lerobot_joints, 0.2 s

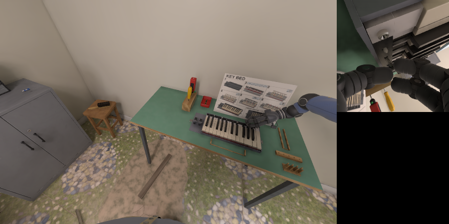R joints 79 58 -98 71 -56 58 -39, 800 -408 48, -6 86 -50, -86 21 47, 0, tips 0 -11 158, 15 10 160, -15 8 159. Torso joints 683. Base. Camera 131 1 700, 71 15 -69, 19 -98 -1
{"j1.pos": 78.5, "j2.pos": 57.8, "j3.pos": -97.9, "j4.pos": 70.9, "j5.pos": -56.2, "j6.pos": 57.9, "j7.pos": -39.1, "grip.pos": 0, "thumb_x.pos": 0.0, "thumb_y.pos": -11.3, "thumb_z.pos": 158.5, "index_x.pos": 15.2, "index_y.pos": 9.9, "index_z.pos": 160.1, "middle_x.pos": -15.2, "middle_y.pos": 8.3, "middle_z.pos": 159.2, "t1.pos": 682.8, "forward.pos": 0.0, "left.pos": 0.0, "turn_left.pos": 0.0}

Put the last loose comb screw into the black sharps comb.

{"j1.pos": 78.4, "j2.pos": 57.9, "j3.pos": -97.9, "j4.pos": 70.9, "j5.pos": -56.1, "j6.pos": 57.9, "j7.pos": -39.2, "grip.pos": 0, "thumb_x.pos": 0.0, "thumb_y.pos": -10.0, "thumb_z.pos": 157.4, "index_x.pos": 15.2, "index_y.pos": 8.9, "index_z.pos": 159.0, "middle_x.pos": -15.2, "middle_y.pos": 8.1, "middle_z.pos": 159.1, "t1.pos": 682.8, "forward.pos": 0.0, "left.pos": 0.0, "turn_left.pos": 0.0}
